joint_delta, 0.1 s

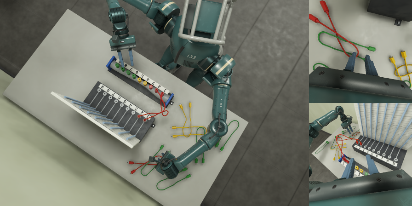R joints 130 58 -83 113 -60 65 11, 401 -109 325, 45 65 -61, 82 -57 -1, 34. L joints 105 39 -105 48 -66 91 -71, 599 344 71, 3 -21 -98, -98 -19 2, 27. Torso joints 195. Base. Camera 513 199 1187, -9 -10 -99, -73 69 0

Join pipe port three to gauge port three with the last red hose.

L487485499473495492486500 B500500500
